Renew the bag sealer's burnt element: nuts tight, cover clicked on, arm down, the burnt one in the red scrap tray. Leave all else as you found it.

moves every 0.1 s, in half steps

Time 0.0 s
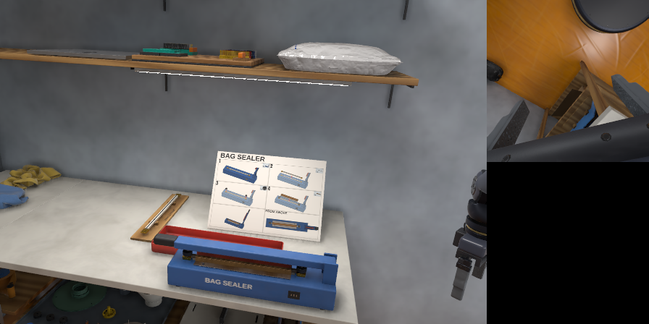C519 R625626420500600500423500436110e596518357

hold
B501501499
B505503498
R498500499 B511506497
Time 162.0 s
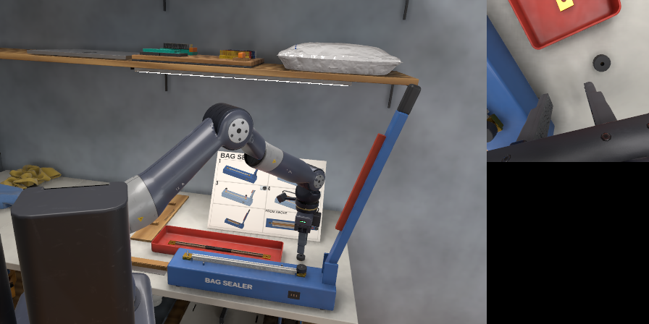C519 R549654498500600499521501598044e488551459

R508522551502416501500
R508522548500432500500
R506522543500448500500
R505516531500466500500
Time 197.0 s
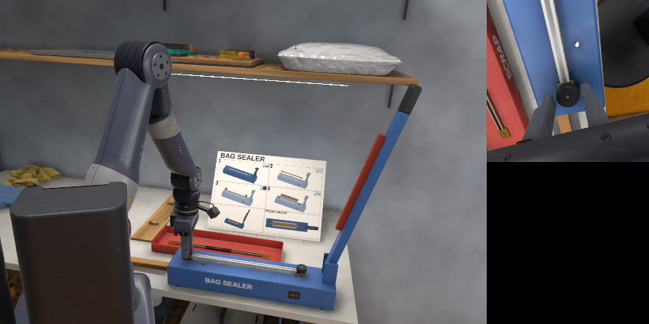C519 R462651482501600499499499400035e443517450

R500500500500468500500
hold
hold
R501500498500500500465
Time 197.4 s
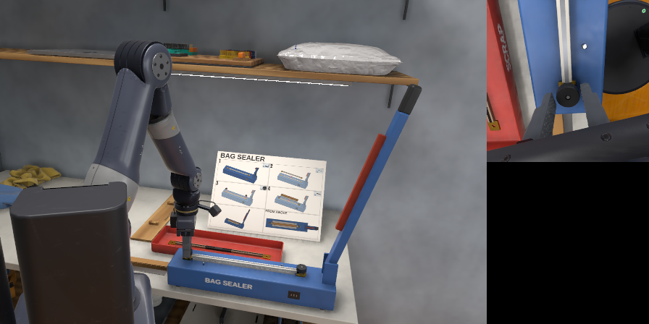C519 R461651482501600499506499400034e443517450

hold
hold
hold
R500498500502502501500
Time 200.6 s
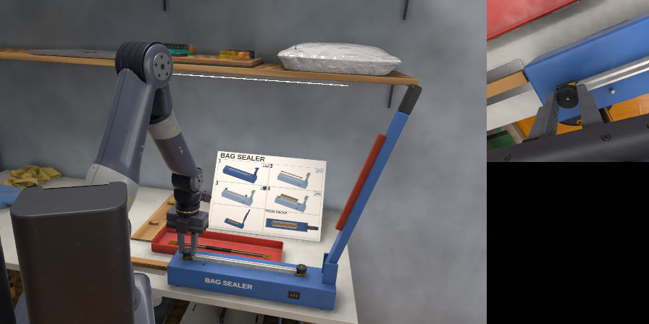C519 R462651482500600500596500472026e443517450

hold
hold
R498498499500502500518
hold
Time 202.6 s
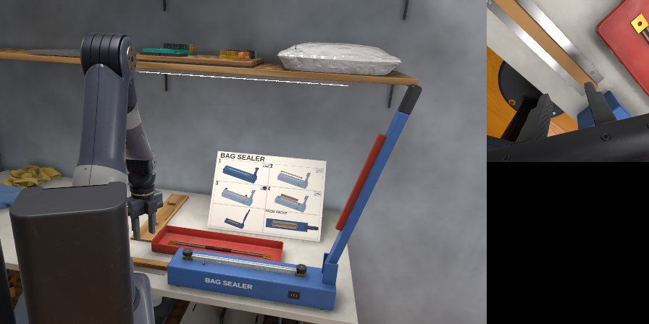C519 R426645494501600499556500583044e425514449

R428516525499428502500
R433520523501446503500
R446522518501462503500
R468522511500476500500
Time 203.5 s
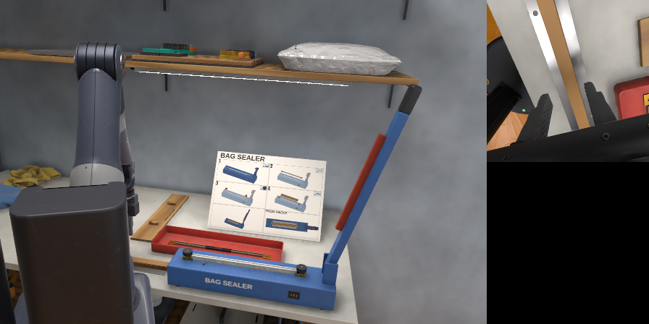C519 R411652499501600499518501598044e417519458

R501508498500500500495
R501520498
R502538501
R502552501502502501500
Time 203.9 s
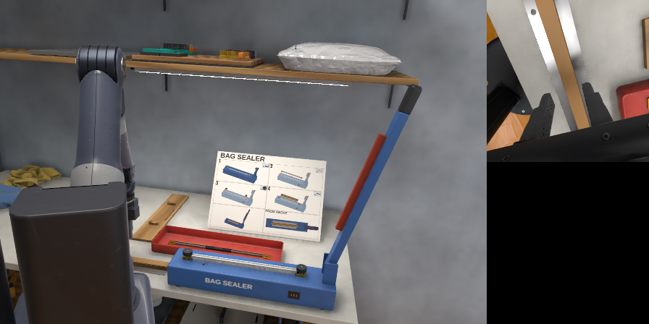C519 R411656499501600499518501598039e416521463

R502556501
R500552500500502500500
R500542500
R501532498
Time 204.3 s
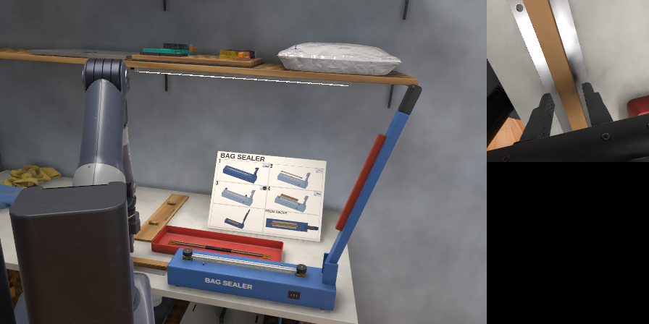C519 R411668499501600499520501598039e415529473

R503524499
R501518498
R501508498
R501502498
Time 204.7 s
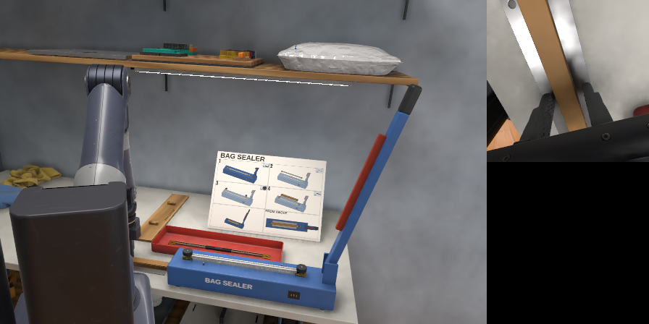C519 R412672499501600499520500598039e414532476

hold
hold
R501498498500500500461
hold
hold
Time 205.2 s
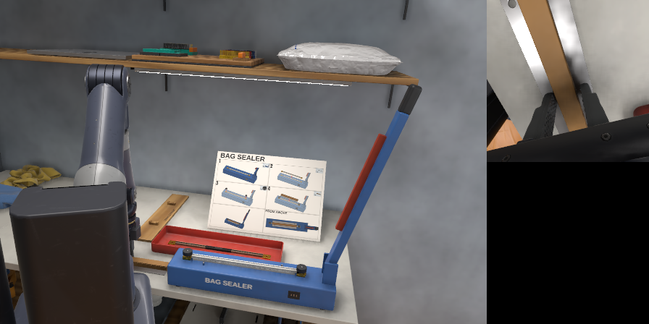C519 R412672499501600499520500598029e414532476

hold
hold
hold
R500498500
R497488501
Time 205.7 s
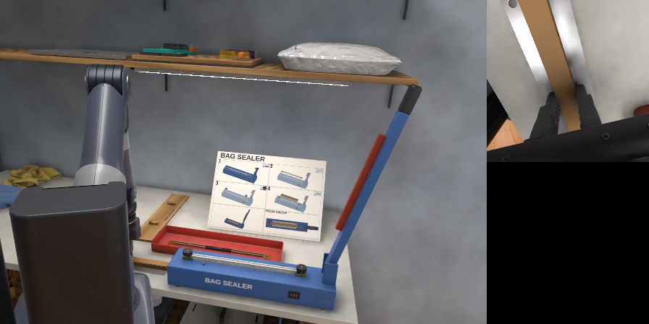C519 R411672499501600499520501598023e414532476

R496474500
R493452501
R496430500
R515414496
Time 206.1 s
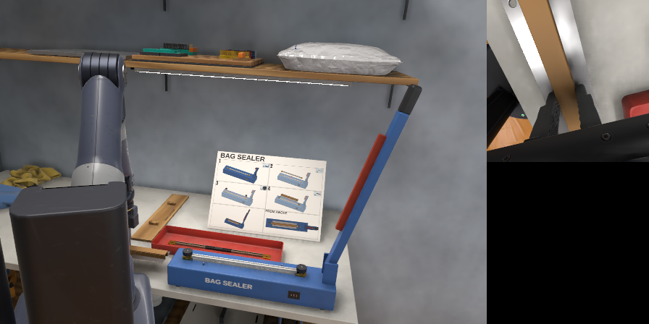C519 R411659499501600500519500598023e415525468

R541410489
R566420483
R582438478
R595452475500500500500
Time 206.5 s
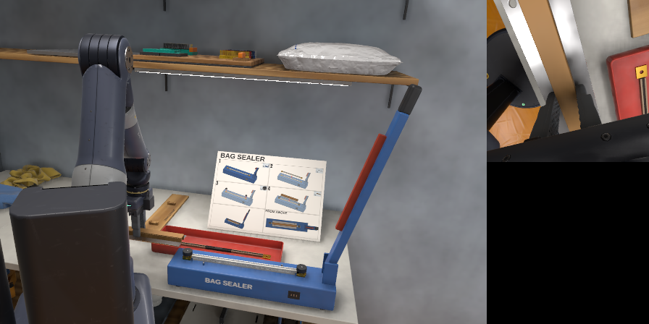C519 R426643495500600500519500598023e423515450

R602462474
R604472473
R606480474
R607488472
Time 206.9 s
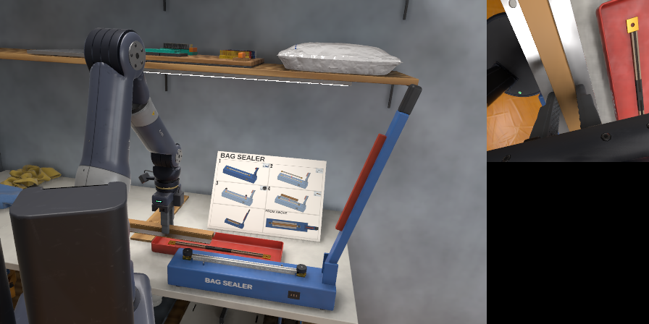C519 R449637489500600500520500598023e431512441

R607492472
R609498473
R609502473
R610508471
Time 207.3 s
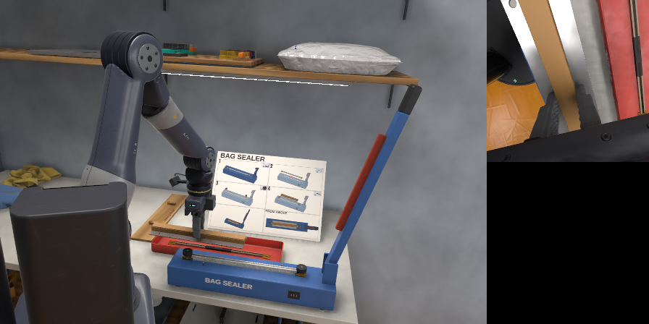C519 R473637483500600500519500598023e440513440

R610512471
R605520471
R603528472
R586536475
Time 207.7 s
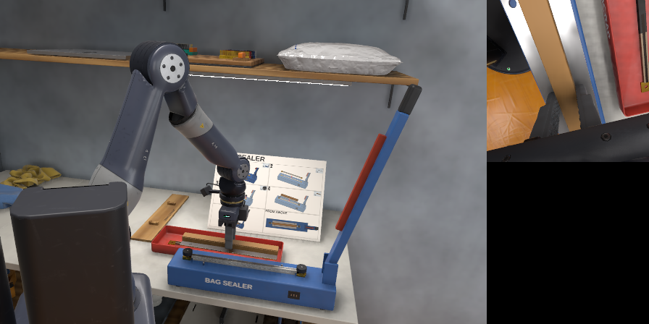C519 R495642477500600500520500598023e453517442

R567540477
R540536486
R517528493
R504514497
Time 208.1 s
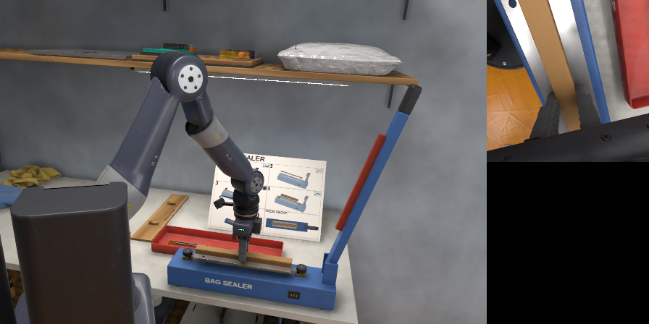C519 R503649474500600500520500598023e462522444

hold
hold
R500500500
R500502500
R501504498
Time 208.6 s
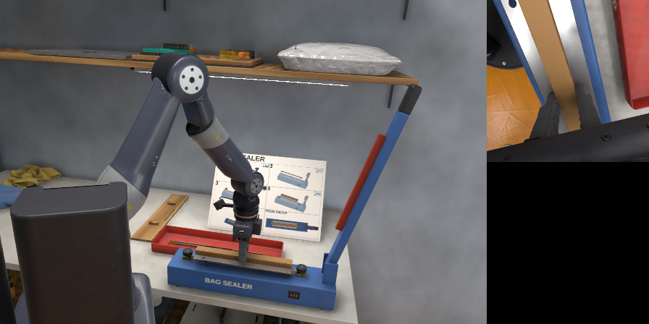C519 R503649474501600500519500598023e463522445

R501504498
R500504500
R500506500
R500508500
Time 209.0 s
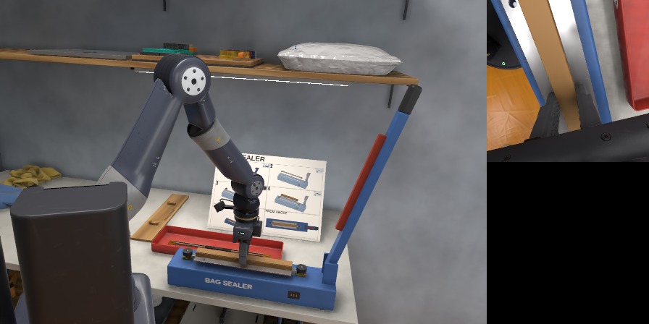C519 R503651474501600500519500598023e464523445

R498510499
R498510499
R498510499
R500512500
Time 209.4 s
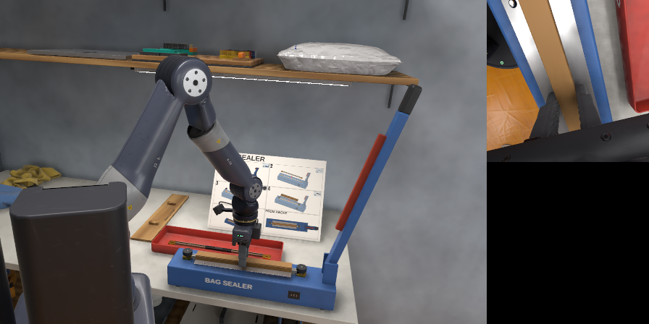C519 R503653474502600500519500598023e464523446

R500512500
R500510500
hold
R498498499500500500500
hold
R500500500
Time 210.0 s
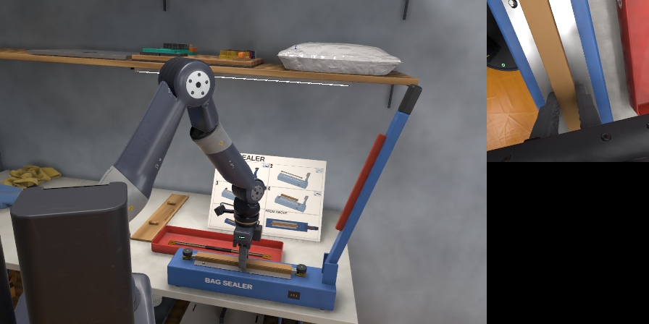C519 R503654474499600500519500598023e466524447

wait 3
R500504500499500497500
R500508500
R500514500
R501518498
R501518498
R501520498
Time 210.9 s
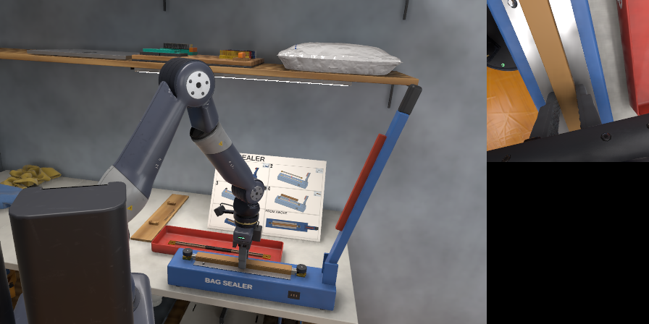C519 R503654474500600500519500598023e466525447

hold
R501518498
R501512498
R501506498
R501500498
R501498498
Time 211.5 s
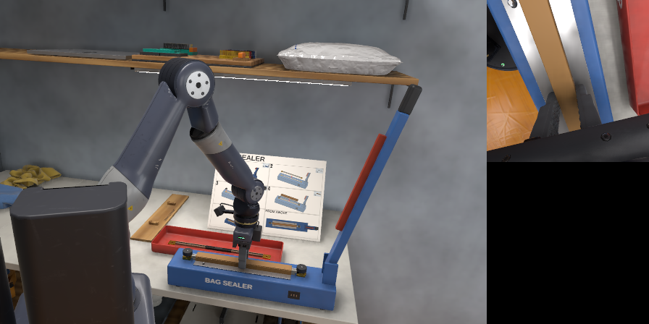C519 R503654474500600500519500598023e466525447

hold
R501496498
hold
hold
R498498499500500500500
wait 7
R498500499500500500536
hold
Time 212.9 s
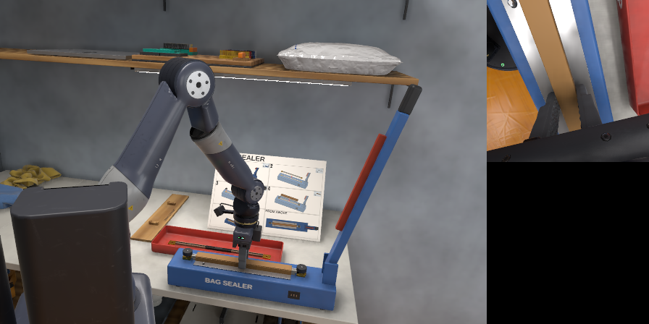C519 R503654474500600500519500598029e466524447

hold
R500498500
hold
hold
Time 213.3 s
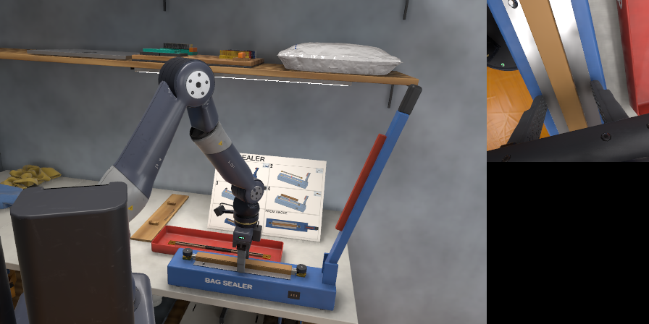C519 R503654474500600500519500598059e466524447

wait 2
R500498500
R500486500
R501472498499498497500
R506458496500494496500
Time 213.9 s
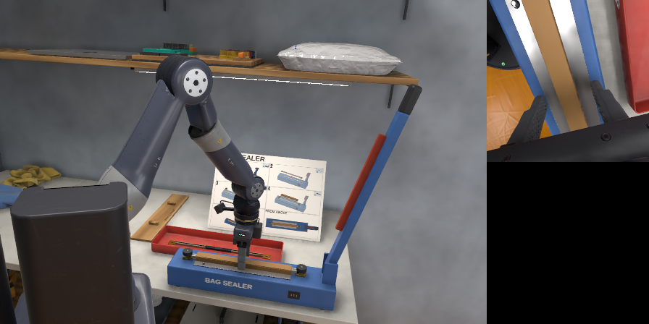C519 R503651474501600500519500598059e464523446

R515446496498486495500
R529426494496474489500
R542410492495464487500
R552398490493454483500
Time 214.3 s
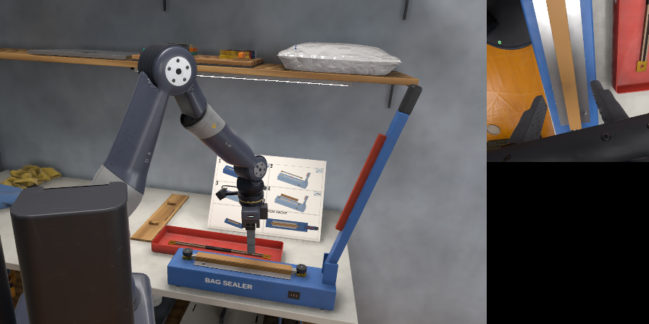C519 R509635473508600498500502600059e456517439

R557392488488444479500
R559392489481434475500
R562392488476426472500
R562394488468420471500
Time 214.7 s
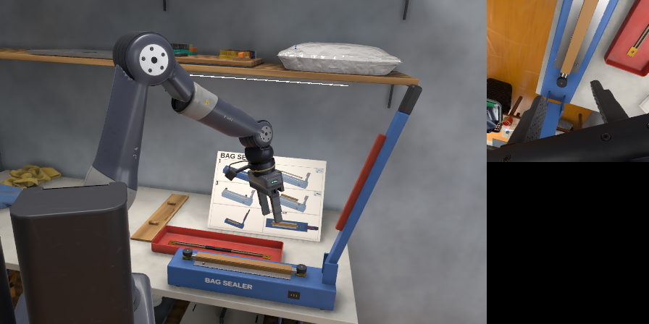C519 R522611470528596494455518587059e446512431

R562396488460416469500
R561398490451414469500
R559402489445418471500
R556404490438422472500
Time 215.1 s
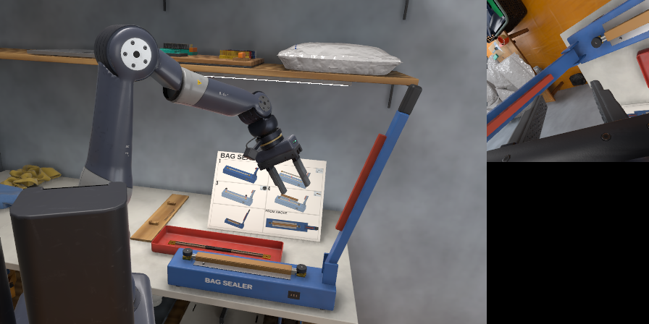C519 R536589468554583489423555532059e440510427

R556404490434424472500
R556402490428430474500
R560398487423436476500
R561396490420442476500
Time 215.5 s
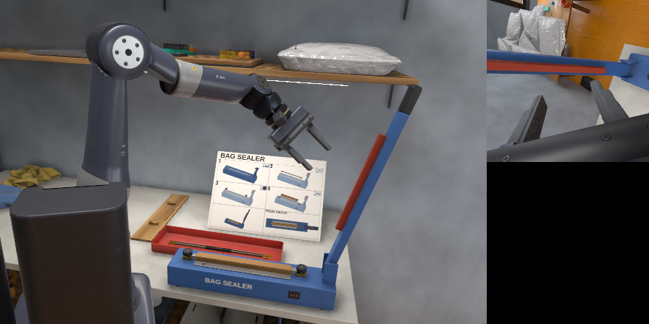C519 R548567465576563484438565457059e438509426

R562392488419450478500
R563390489425460481500
R566390488433466483500
R567392486441474484500
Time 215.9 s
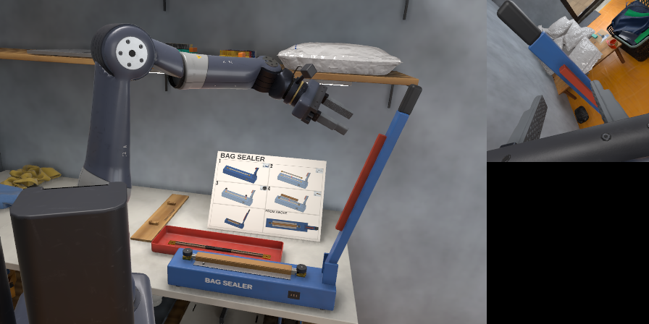C519 R562543463590541482467533412059e440510426

R564398487448482488500
R559412489458486490500
R549434491470490492500
R535458493481494493500
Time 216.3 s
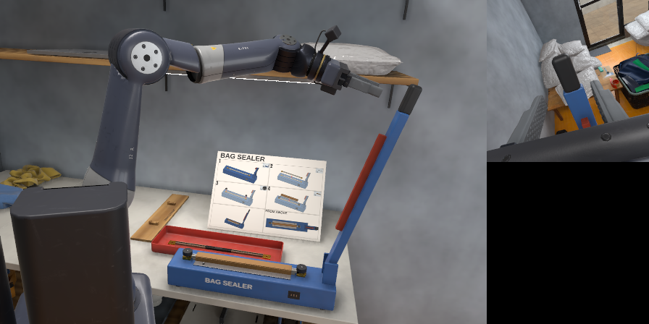C519 R575524460594528481479504402059e447512429

R522478495489498495500
R510492498
R503498499
hold
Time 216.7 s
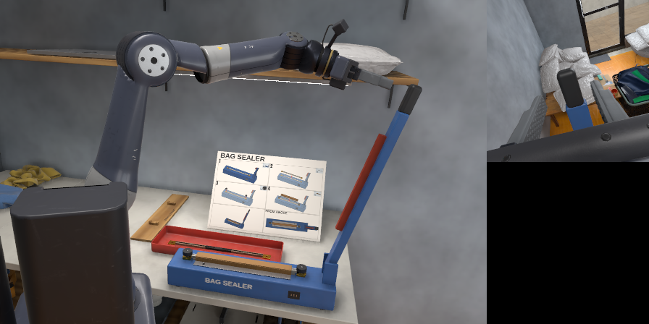C519 R579521459595525481480500402059e449512430

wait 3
R497498501
hold
hold
R498500499500500500491
R505502498
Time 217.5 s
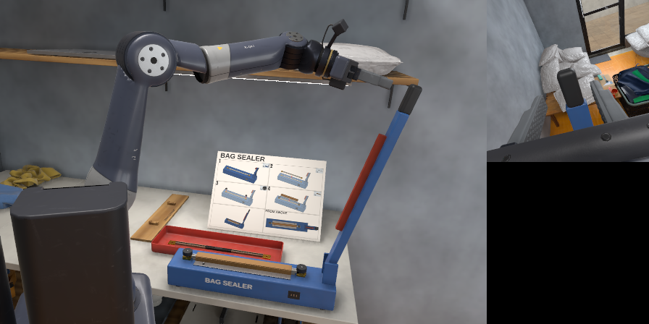C519 R579521459595525481480500402054e449512430

R517502497
R534506494
R546512492
R550512489
